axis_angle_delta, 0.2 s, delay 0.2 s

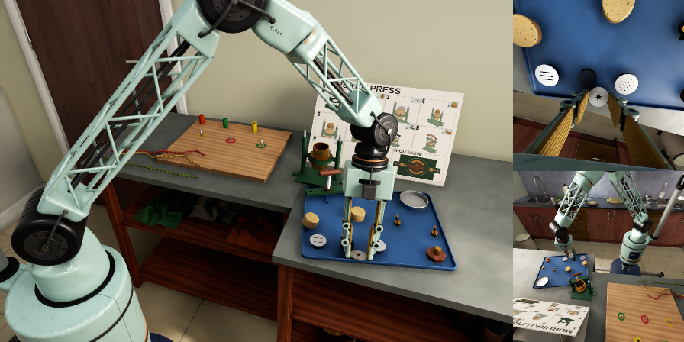R 354 -689 37, -28 -5 -96, 17 -99 0, 46. Base. Camera -412 -680 806, 77 29 -57, 33 -94 -3

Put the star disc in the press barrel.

position: 5.5 4.0 4.6; rotation: 0.32 -0.31 0.90 5.6; gripper: 4.5
base: 0.0 0.0 0.0
